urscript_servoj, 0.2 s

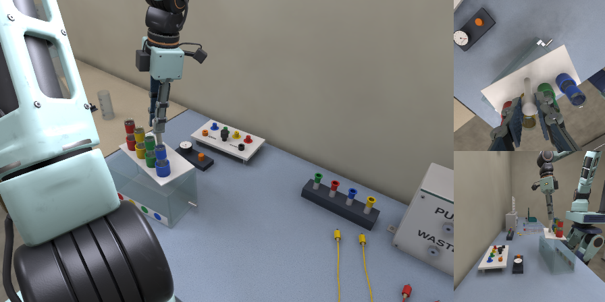R joints 107 -38 128 97 41 70 -147, 392 325 1017, -16 8 -98, -42 -91 -1, 21. Torso joints 390. Base. Camera -39 -191 1443, 64 46 -62, 60 -80 2
servoj([1.8619, -0.6718, 2.2361, 1.6880, 0.7078, 1.2245, -2.5663])
rq_move(217)
set_torso([0.390])
set_base([0.000, 0.000, 0.0000])

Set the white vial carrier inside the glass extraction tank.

servoj([1.8758, -0.6984, 2.2810, 1.6324, 0.6942, 1.2439, -2.6598])
rq_move(255)
